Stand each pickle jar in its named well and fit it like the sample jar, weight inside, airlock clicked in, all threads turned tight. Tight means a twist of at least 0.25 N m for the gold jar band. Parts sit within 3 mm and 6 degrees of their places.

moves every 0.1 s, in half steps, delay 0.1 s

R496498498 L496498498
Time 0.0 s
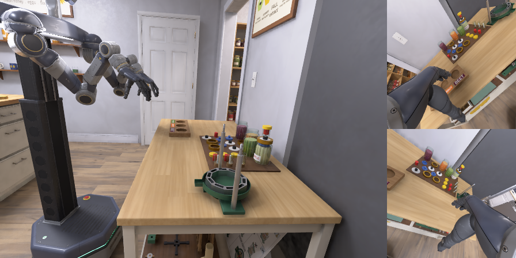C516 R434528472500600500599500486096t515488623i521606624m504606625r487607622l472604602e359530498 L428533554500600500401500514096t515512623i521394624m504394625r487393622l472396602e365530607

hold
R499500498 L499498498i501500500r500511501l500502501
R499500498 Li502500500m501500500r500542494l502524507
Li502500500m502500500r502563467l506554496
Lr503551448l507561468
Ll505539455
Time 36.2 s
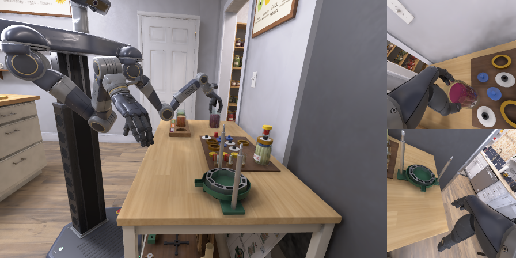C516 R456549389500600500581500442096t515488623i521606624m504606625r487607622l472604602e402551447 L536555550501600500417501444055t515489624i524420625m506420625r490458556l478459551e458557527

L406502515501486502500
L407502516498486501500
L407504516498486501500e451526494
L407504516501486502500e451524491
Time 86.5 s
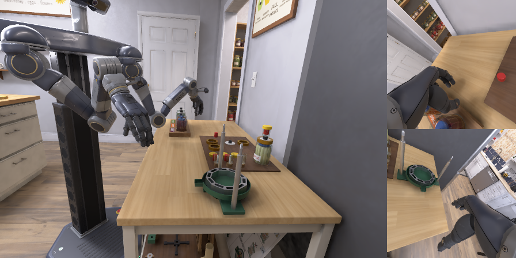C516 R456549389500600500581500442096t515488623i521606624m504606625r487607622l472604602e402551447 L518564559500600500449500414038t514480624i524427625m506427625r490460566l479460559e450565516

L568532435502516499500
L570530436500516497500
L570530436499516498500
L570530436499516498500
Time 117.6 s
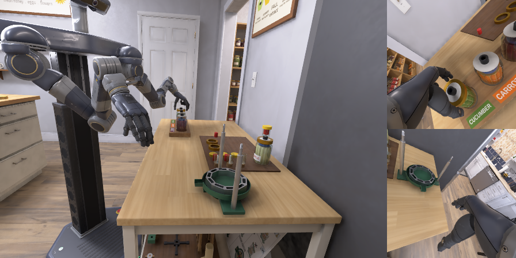C516 R456549389500600500581500442096t515488623i521606624m504606625r487607622l472604602e402551446 L481566619500600500401500513082t515502624i524405625m506405625r490460565l478460559e443544558

L499502498t500487500i500512500m500512500
Lt500488500i500512500m500512500
L497500500t500497500i500501500m500501500
Lt501480499i499507500m500507498r500499498l500499499
Lt502464495i499515499m500515497r500500497l500500497
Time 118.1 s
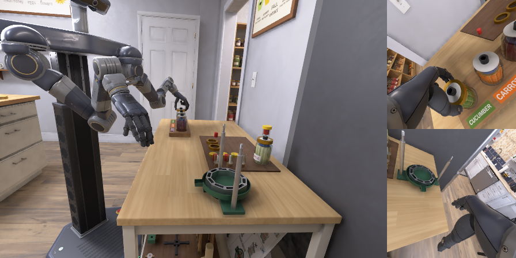C516 R456549389500600500581500442096t515488623i521606624m504606625r487607622l472604602e402551446 L482566619500600500401500513067t515495624i524413625m506413626r490460566l479461559e443544558

L496506498t502458492i498520499m500519496
L499516498500502500500i498520498r500500497l501500497
L499520498500512500500t503457490i498523497m500523495r500500497
L497524500498528501500l501499498
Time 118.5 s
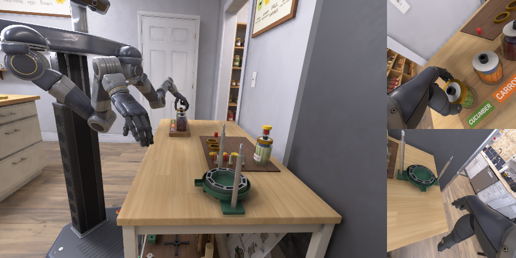C516 R456549389500600500581500442096t515488623i521606624m504606625r487607622l472604602e402551446 L481566619500600501401500515064t516492625i524414625m506413625r490460562l479461556e443544558

L498526501498536501500r500500497l500500498
L497524500498540501500
L496524498497540502500m501521496r500499497l500500498
L496524498497540502500
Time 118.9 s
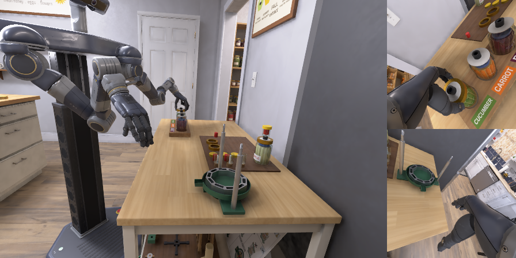C516 R456549389500600500581500442096t515488623i521606624m504606625r487607622l472604602e402551446 L482567619501600501408500540063t523492625i523414625m505415624r490460559l479461553e442536564

L495522496498532501500
Lt496459491i499522498m501519497r499499499l500499499
hold
hold
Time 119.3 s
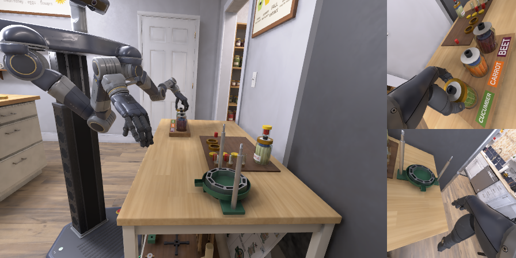C516 R456549389500600500581500442096t515488623i521606624m504606625r487607622l472604602e402551447 L482567619501600501416501554063t523492625i523414625m505415624r490459557l478459552e442533566

L496512498t496471496i499515499m501513498r500499499
L496504498t499492500i500504500m500504500r501500500
L495500496t500501500i500499500m500499500
L495496494t500502500i500498500m500498500r500501500
L495494494t500503500i500497500m500497500
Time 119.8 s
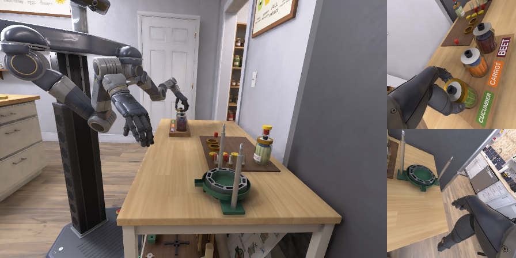C516 R456549389500600500581500442096t515488623i521606624m504606625r487607622l472604602e402551446 L482567619500600500416500554066t524494625i523412625m505413624r491459557l479459552e442533566

Lt500504500i500496500m500496500r499500501l500501501
L496494498t496508499i500493500m501491500r500501502
L497496500t494506500i500496500m501494501r500501506l500501505
Lt493503500m501497501r500500504
